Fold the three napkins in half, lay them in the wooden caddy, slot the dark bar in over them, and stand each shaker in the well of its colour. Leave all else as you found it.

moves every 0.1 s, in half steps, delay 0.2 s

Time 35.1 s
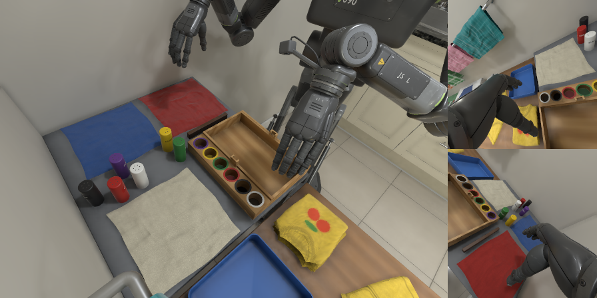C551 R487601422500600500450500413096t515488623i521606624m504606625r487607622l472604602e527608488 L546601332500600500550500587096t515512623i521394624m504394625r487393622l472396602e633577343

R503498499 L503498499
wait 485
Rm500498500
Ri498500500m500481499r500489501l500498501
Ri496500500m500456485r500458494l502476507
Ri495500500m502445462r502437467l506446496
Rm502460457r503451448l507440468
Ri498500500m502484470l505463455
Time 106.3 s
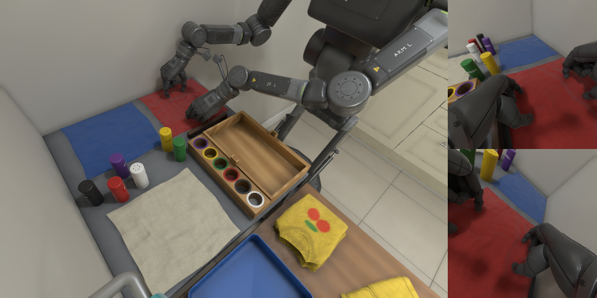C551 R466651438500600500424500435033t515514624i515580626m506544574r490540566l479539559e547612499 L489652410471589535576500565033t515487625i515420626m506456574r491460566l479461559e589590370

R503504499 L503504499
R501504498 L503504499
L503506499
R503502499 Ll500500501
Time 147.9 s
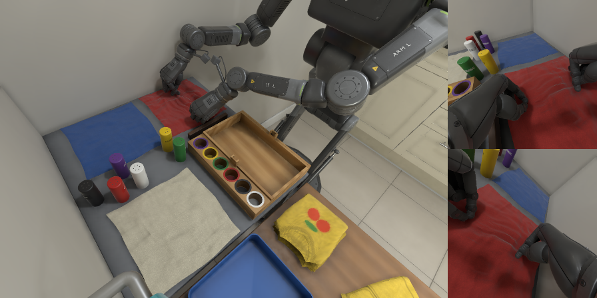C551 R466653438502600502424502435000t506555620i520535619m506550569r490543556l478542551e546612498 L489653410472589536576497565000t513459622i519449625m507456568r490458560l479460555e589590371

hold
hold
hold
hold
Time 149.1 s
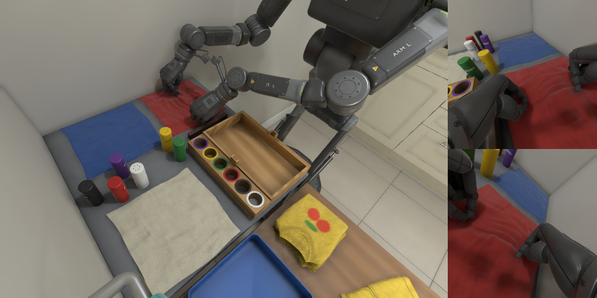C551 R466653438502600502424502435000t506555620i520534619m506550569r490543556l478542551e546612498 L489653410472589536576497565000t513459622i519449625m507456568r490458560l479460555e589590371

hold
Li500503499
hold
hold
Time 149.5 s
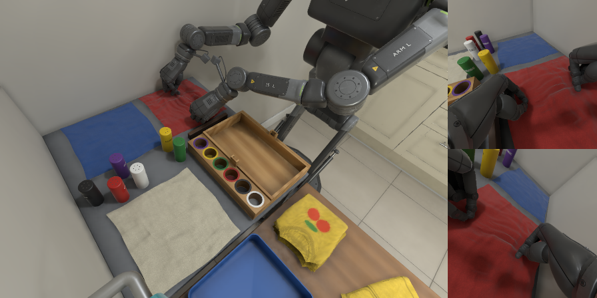C551 R466653438502600502424502435000t506555620i520534618m506550569r490543556l478542551e546612498 L489653410472589536576497565000t513459622i519449625m507456568r490458560l479460555e589590371

R503494499t512522489i503486490m500499499 L503490499i500502500m500500501r500501501
R503492499t510511496i501496498m500497501r500499502l501498502 L504480498497500501500t501502501i499498501m500500503r500500502l500500502
R502488501t507490502i497515505m501495504r500498506l501498506 L506472494496500500500t501511501i498489501m499500505r499500503l501502503
R500486500t507489504i497515506m501496503r500498508l501498507 L507468493495500497500t501506501i499491500m499500506r499500503l500502503
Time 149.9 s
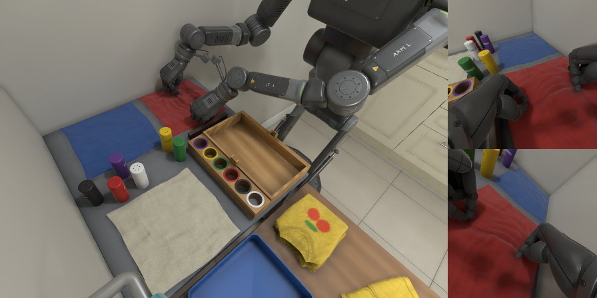C551 R466653438502600502424502435000t506555620i520534618m506550569r490543556l478542551e546612498 L489652410472589536576498565000t513460622i519449625m507456568r490459561l479460555e589590371

R501484498t507485503i497519505 L508466491493500496500t501509501i498489500r500500502l500501502
R501484498499500502500t507489503i497515505m500499501r500499504l500499503 L511466490490500494500t501502501i499496500r500500502
R499482497t506485503i497518504m500498502r500500502 L512466489487500491500t501507500i499492500l500499501
R498482499t507491503i498511503r500500501l500500501 L513466487485500490500t501503500i499497500r500501501
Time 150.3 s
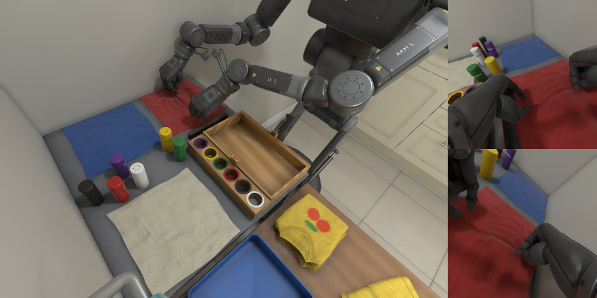C551 R466650438501600502424502435000t507547622i518545622m507545572r490541564l479539558e545612499 L490646409474591532576499565006t514469624i517438626m506456574r490459564l479461558e588589368

R497482498t507487503i498516503 L514470485486500489500t500507500i498492500r500501501e483474489
R495484497499500502500t504496501i500504501 L515474484484500488500t500503500i499497500
R494484494t501493500i499507500 L515478484484500488500t500507500i499492500
R496486495t501498500i500502500 L514484485484502488500t500508500i499492500
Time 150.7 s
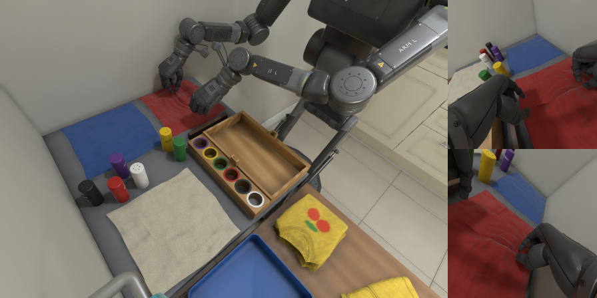C551 R465648437501600501424501435001t514535624i516559625m507543574r490540566l479539560e544611499 L492640406481596523576500565015t515474624i515431626m506456575r490460566l478461559e586585366

R498490496t500493500i499506500 L512488489486500489500
R498492496497500501500t500489500i499510500 L511492490489500491500i500496500
Rt500486500i499514500 L508496495494500494500
hold
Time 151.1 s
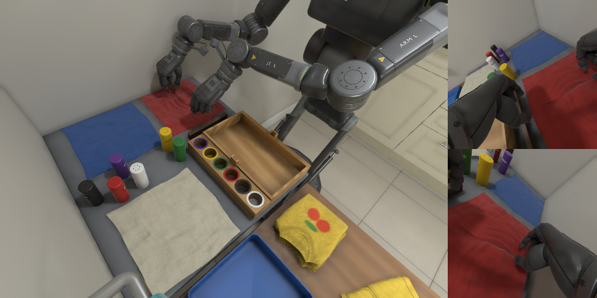C551 R464646436500600501424501435010t515529625i515564626m507543574r490540566l479539560e543611498 L495638402489599512576500565027t515482624i515423626m506456575r490460566l478461559e584581365

hold
Li500501499
hold
Li500501500
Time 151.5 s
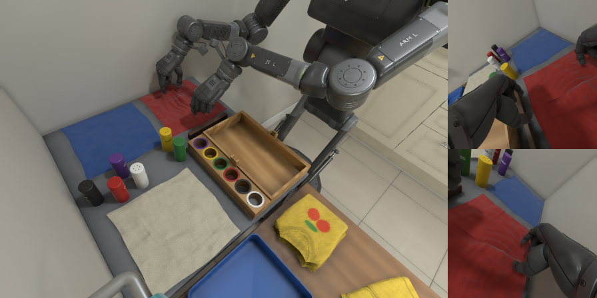C551 R463645436500600500424500435028t515517624i515577626m507543574r490540566l479539560e543611498 L495638402491599511576500565028t515483624i515422626m506456575r490460566l478461559e583581366

hold
hold
hold
Rt500498500i501502500m500500501
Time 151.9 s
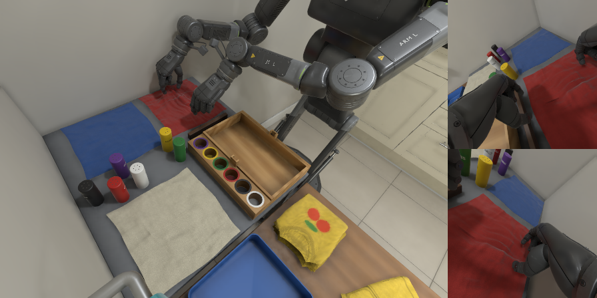C551 R463645436500600500424500435028t515517624i515577626m507543574r490540566l479539560e543611498 L495638402491599511576500565028t515483624i515423626m506456575r490460566l478461559e583581366

Rt500491501i502511501m499501515r500497507l500500502
Rt500481501i504517501m498519538r499505532l502497517
Rt500476499i505523499m498549546r497535553l498515542
Rt500481497i504515498m499558532r499562545l493550544
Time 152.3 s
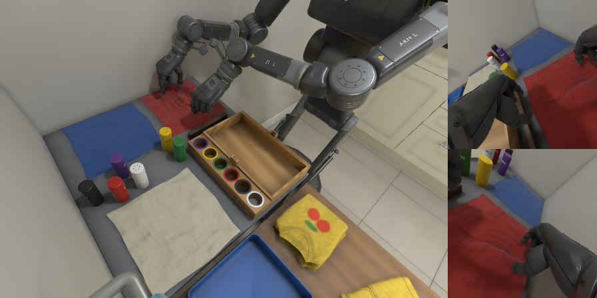C551 R463645436500600500424500435037t515511625i516584626m506543585r490538571l479539561e543611498 L495638402491599511576500565028t515483624i515423626m506456575r490460566l478461559e583581366

Ri503510498m500536512r500555521l492562523
Rm500518501r498533502l494544501
Ri500503499m500508499r499514498l500520494
Rt500499500l500509496
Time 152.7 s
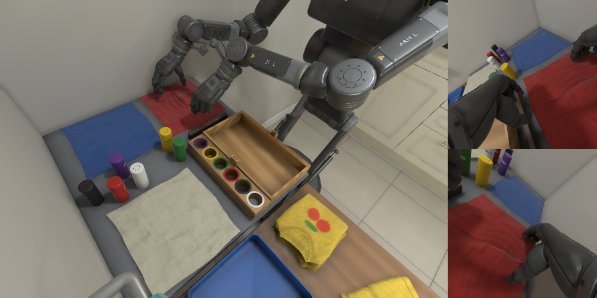C551 R463645436500600500424500435096t515489623i521604625m504599626r489597623l472591608e543611498 L495638402491599511576500565028t515483624i515423626m506456575r490460566l478461559e583581366

hold
hold
hold
hold
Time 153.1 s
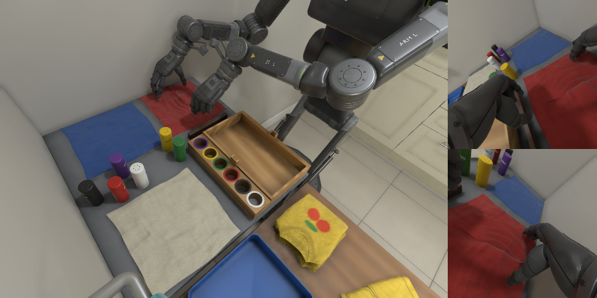C551 R463645436500600500424500435096t515488623i521606624m504606625r488607622l472604603e543611498 L495638402491599511576500565028t515483624i515423626m506456575r490460566l478461559e583581366

Lt500504501i500494501m500500506r500501502
Lt500514502i501488501m499494525r500501519l501503508
Lt500522500i503477499m498469544r498486543l500497531
Lt501523498i505481499m498446541r497453552l496470547
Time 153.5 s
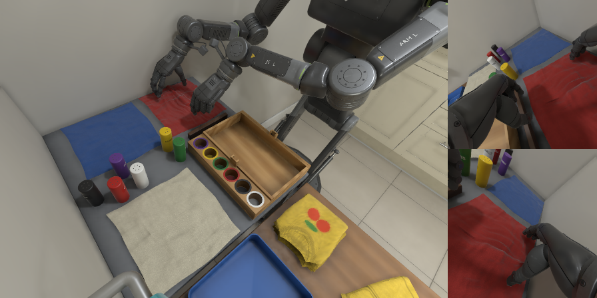C551 R463645436500600500424500435096t515488623i521606624m504606625r488607622l472604602e543611498 L495638402491599511576500565033t515486625i515419626m506457579r490461568l478461560e583581366

Lt501516497m499452522r497440534l492439534
Li503494498m501473505r500454511l493445512
Lm501485500r501479499l496465494
Li501497499r500488498l500487494
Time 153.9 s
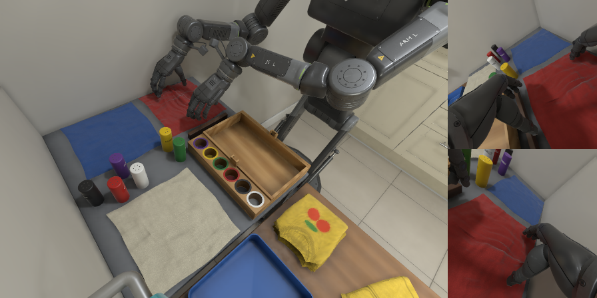C551 R463645436500600500424500435096t515488623i521606624m504606625r488607622l472604602e543611498 L495638402491599511576500565094t515511623i520398625m504405625r487410624l473418610e583581366

Lm500494500r500493499l501494497
hold
hold
hold
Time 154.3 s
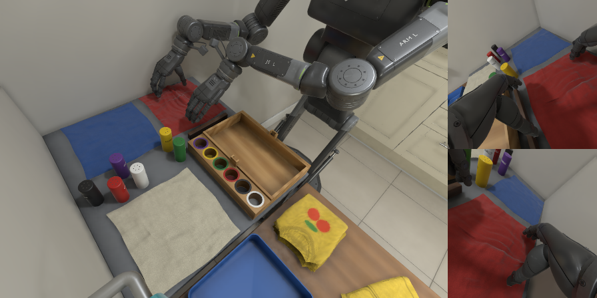C551 R463645436500600500424500435096t515488623i521606624m504606625r488607622l472604602e543611498 L495638402491599511576500565096t515512623i521394624m504394625r487394622l472397603e583581366

hold
hold
hold
hold
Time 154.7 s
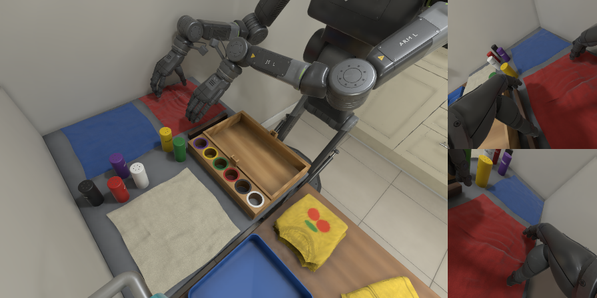C551 R463645436500600500424500435096t515488623i521606624m504606625r488607622l472604602e543611498 L495638402491599511576500565096t516513623i521394624m504394625r488393622l472396602e583581366

hold
hold
hold
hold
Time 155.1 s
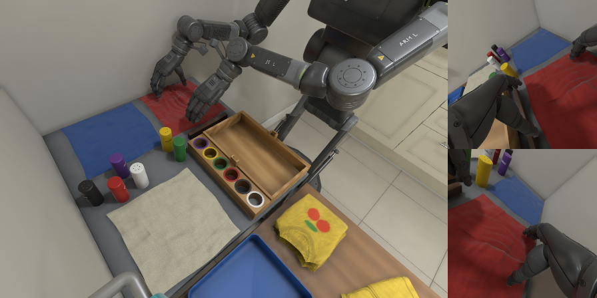C551 R463645436500600500424500435096t515488623i521606624m504606625r488607622l472604602e543611498 L495638402491599511576500565096t515513623i521394624m504394625r488393622l472396602e583581366

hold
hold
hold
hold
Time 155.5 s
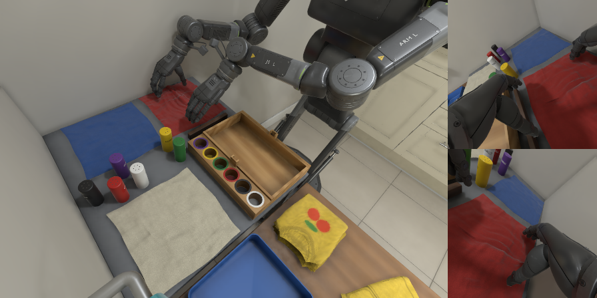C551 R463645436500600500424500435096t515488623i521606624m504606625r488607622l472604602e543611498 L495638402491599511576500565096t515513623i521394624m504394625r488393622l472396602e583581366

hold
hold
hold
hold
